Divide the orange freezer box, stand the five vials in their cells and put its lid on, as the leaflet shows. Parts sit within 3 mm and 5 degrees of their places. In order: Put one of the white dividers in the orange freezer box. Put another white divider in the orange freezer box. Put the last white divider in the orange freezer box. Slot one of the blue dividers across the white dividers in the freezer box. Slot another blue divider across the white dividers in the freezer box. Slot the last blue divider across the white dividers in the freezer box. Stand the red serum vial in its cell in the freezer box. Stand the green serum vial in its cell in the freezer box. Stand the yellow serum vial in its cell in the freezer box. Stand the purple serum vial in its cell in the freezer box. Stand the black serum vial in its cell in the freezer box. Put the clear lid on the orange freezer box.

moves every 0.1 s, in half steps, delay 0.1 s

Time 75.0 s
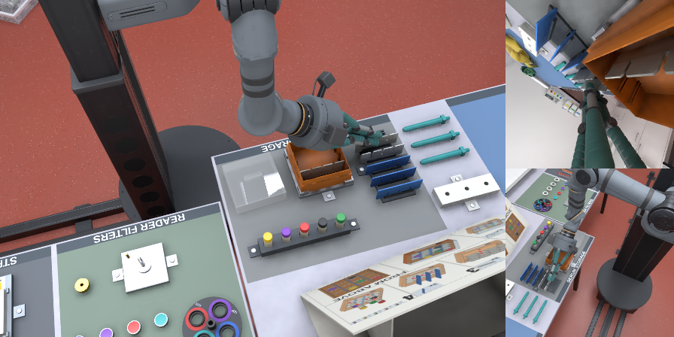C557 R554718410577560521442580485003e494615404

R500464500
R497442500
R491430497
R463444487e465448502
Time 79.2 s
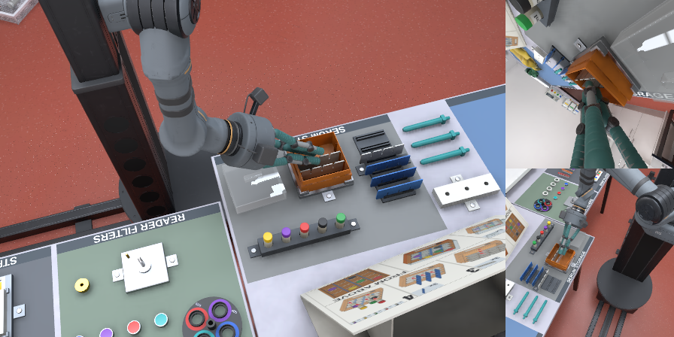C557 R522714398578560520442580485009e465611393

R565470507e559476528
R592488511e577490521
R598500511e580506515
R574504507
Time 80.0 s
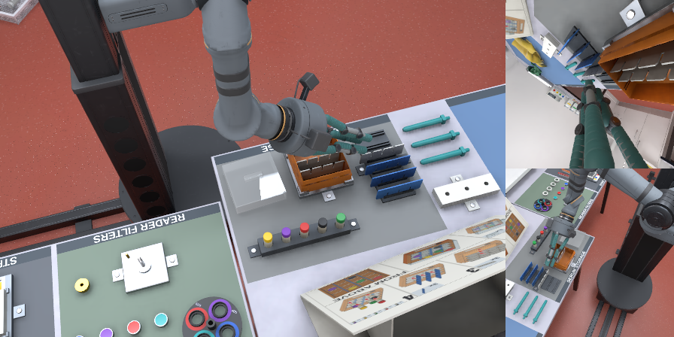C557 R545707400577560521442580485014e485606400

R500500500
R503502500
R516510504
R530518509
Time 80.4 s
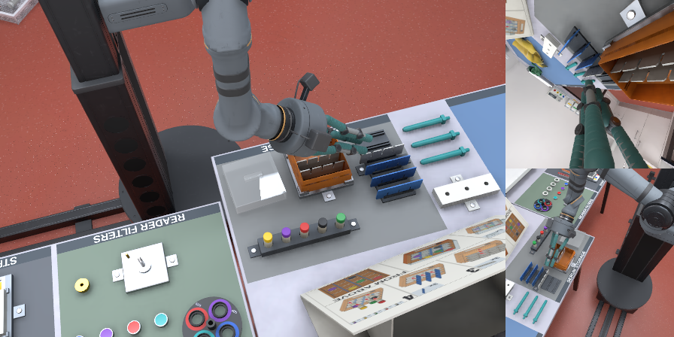C557 R545707400578560520442580485014e485606400

R540526510
R540530508
R530528506
R517524505
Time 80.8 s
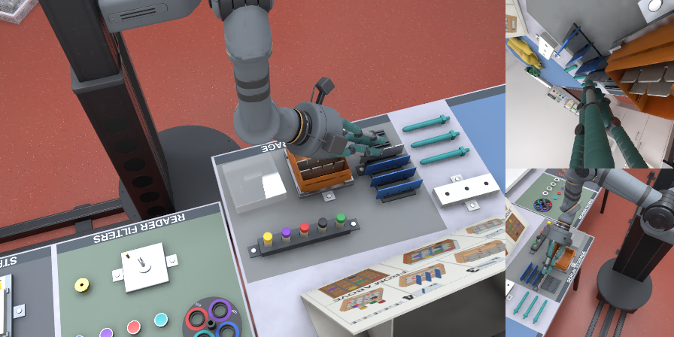C557 R553713402578559521443580485014e492611401

R510520504
R509518503
hold
R500504500
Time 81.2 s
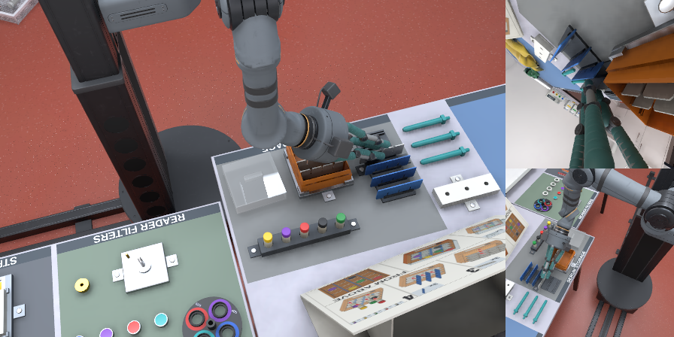C557 R556717403578559521442580485014e494616401

R499500499
R500500500499500499486
hold
R500500500
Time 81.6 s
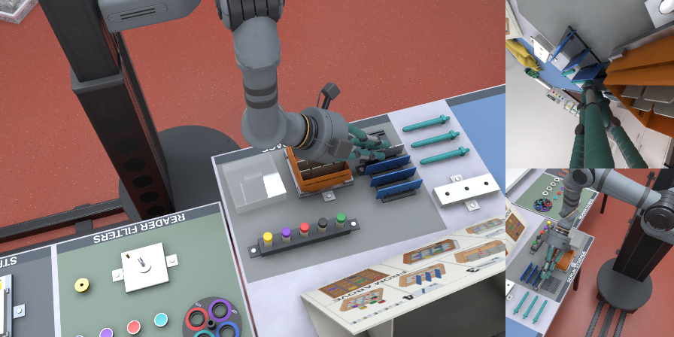C557 R556717403578559520443581484011e494616401

hold
hold
hold
hold
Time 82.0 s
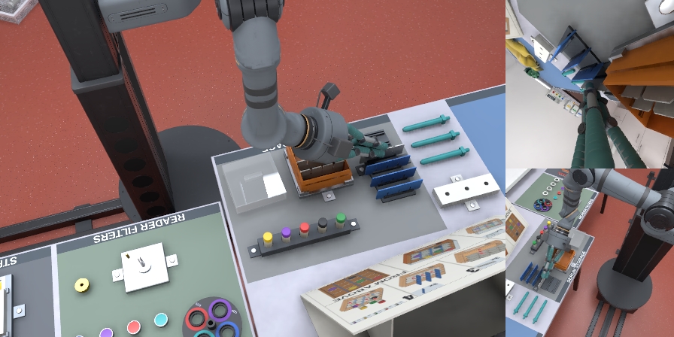C557 R556717403578559520443581484003e494616401

hold
R500484500
R500464500
R497438500
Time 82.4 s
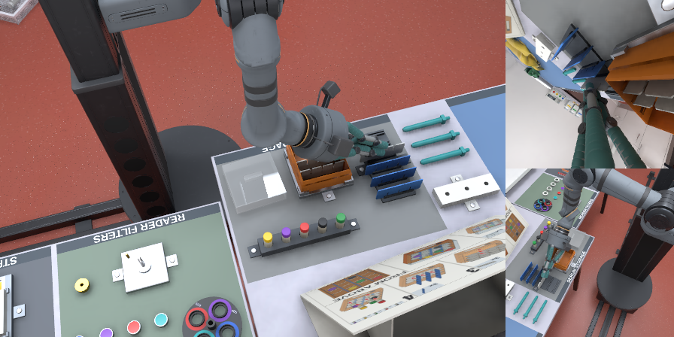C557 R556715403578559520443581485003e494615402

R490426502e488436519
R458444501e463450506
R422474503e438472490
R402492501e420492482
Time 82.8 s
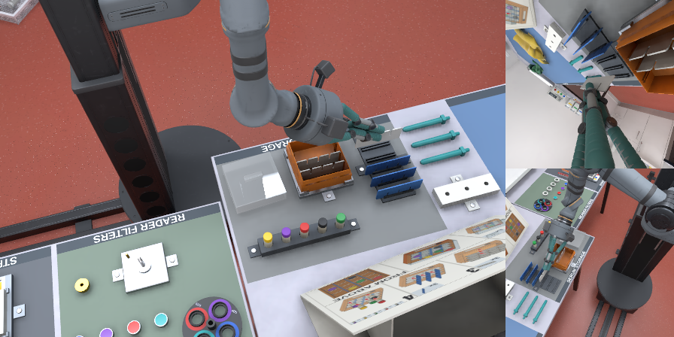C557 R550703403578560519443580484003e491603405

R400500504
R401504505500496500500
R408504503
R429510502
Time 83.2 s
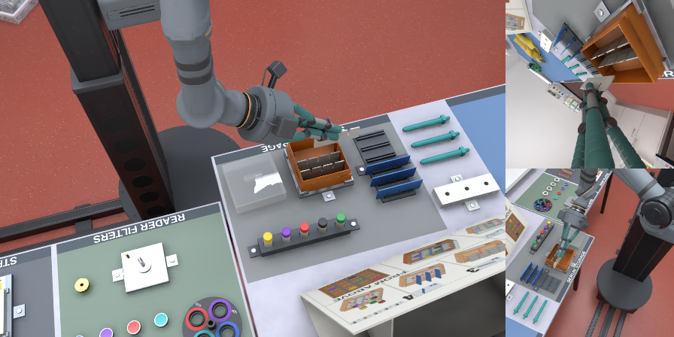C557 R528703404578559520443581484003e473601401

R456516502
R480514500501498501500
R494506500
hold
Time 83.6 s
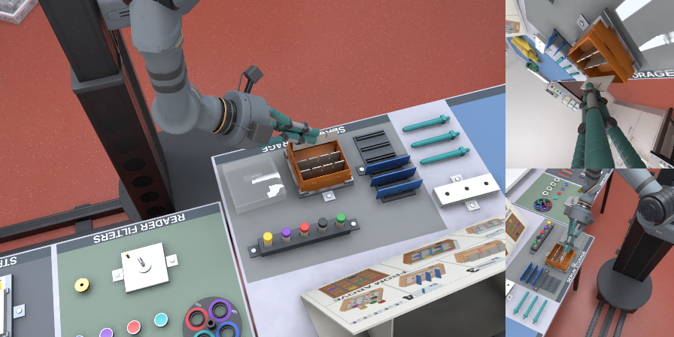C557 R520705404578559521443581484003e464603398

hold
hold
R500502500
R500506500500502500500
R500510500
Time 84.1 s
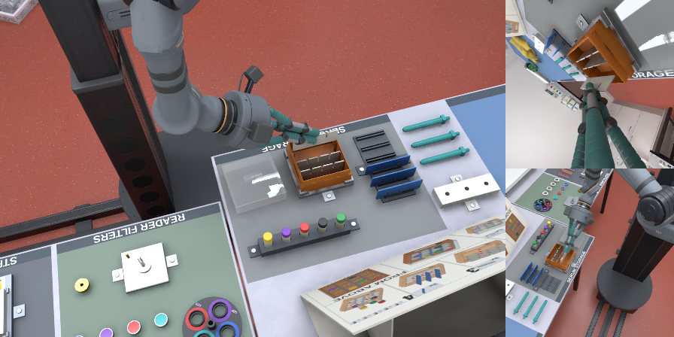C557 R520705404578559521443581484003e464603398

R500512500
R500512500
R500512500
R500512500
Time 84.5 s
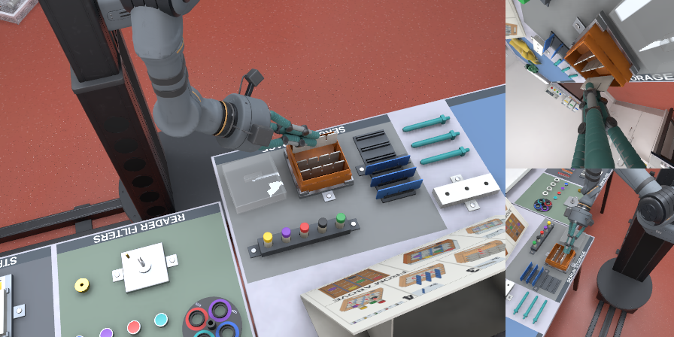C557 R520708404578559520443581484003e463605397

R500510500
R500510500
R500512500
R500512500
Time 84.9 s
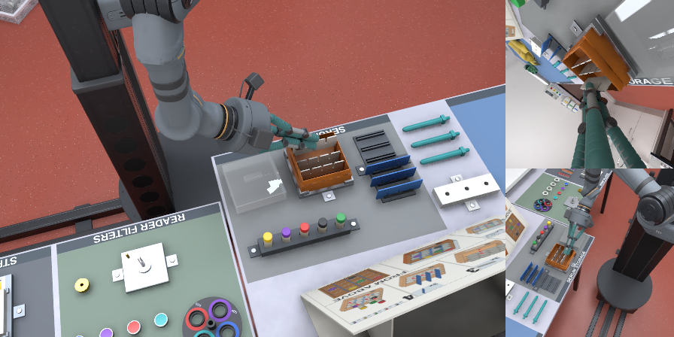C557 R520710404578559520443581484003e463608397

R499512499
R499512499
R500512500
R500510500
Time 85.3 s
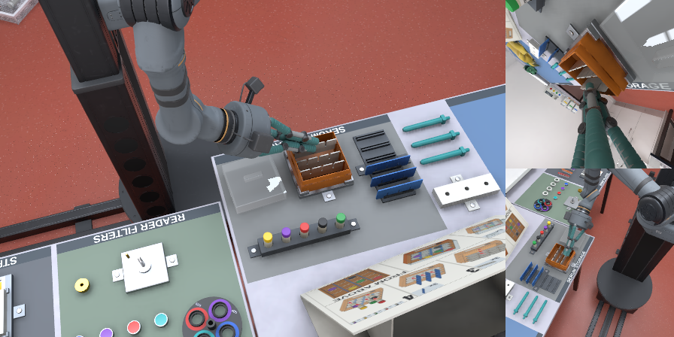C557 R520713404578559521443581484003e463610396

R500510500
R500512500500500500510
R500510500500500500507
hold
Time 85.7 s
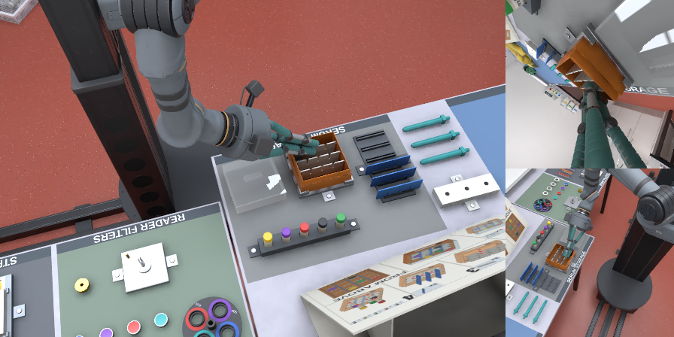C557 R520715404578559521443581484007e463613395

hold
hold
hold
R496480499
R496460496500500500505
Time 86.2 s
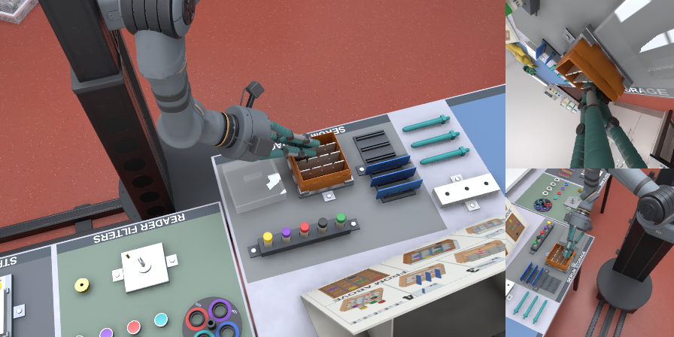C557 R520715404578559521443581484009e463613395

R518456487500500503500
R545464479500500506500
R572480474499500507500
R584496467499500507500e582492515
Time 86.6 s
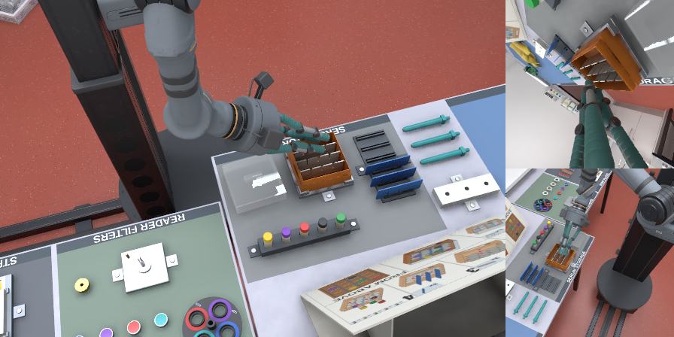C557 R526706400576562520440579484014e468604397

R586504468499502507500
R579504470497502506500
R557504477497502503500
R535502484499502501500
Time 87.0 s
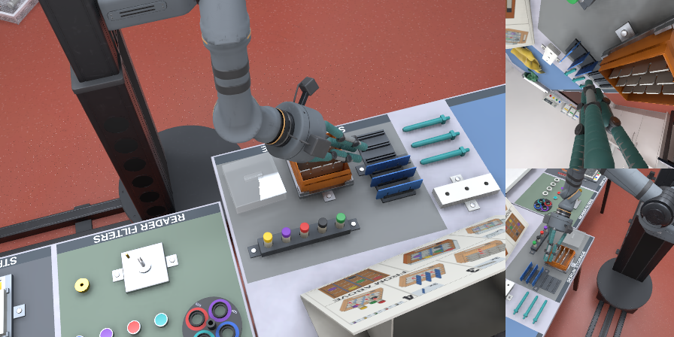C557 R542707395573565520437576483014e485603399

R514502491499502501500
R504500496
hold
R500500500
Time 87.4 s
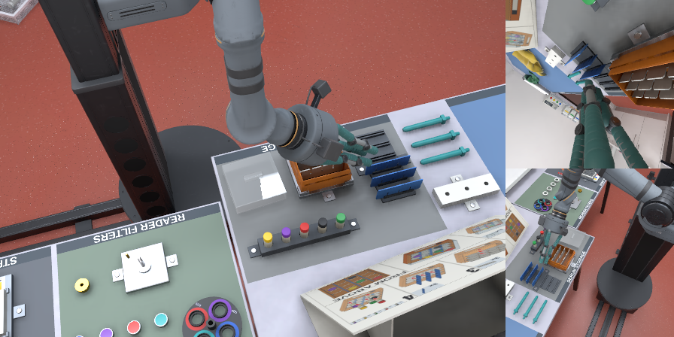C557 R546707393572567519436575483014e489603400

R501502501
R514510505
R531518508
R540526510
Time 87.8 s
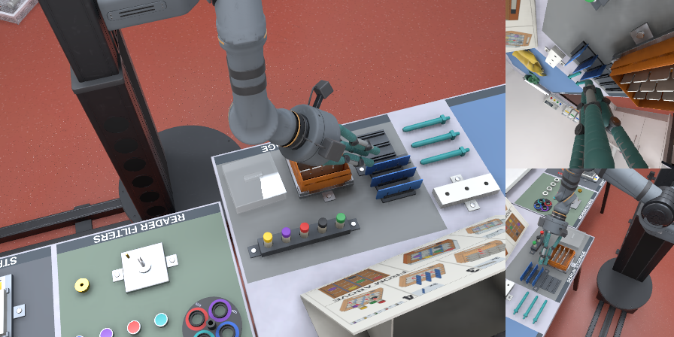C557 R549708394572566519436575483014e490604400

R540528510
R530526509
R518524504
R511520500
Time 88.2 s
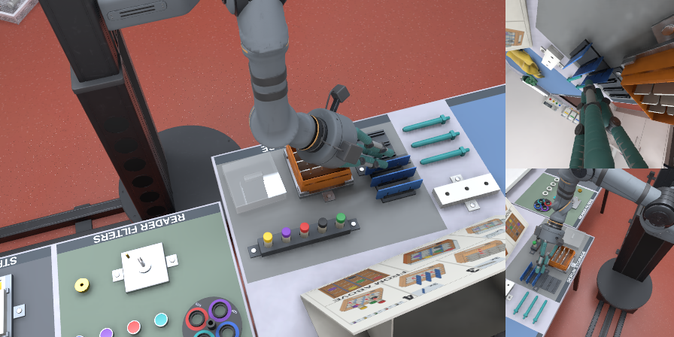C557 R556714396572566519436575483014e496609401

R507518501
R504510501
R501504501
hold
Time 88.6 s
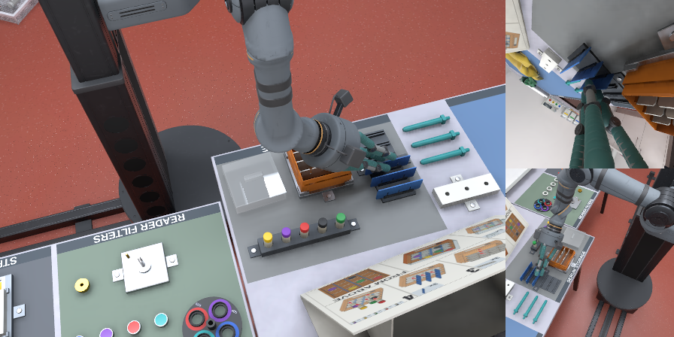C557 R558717396572566519436575483014e498612401

R499500499500500500486
hold
hold
hold
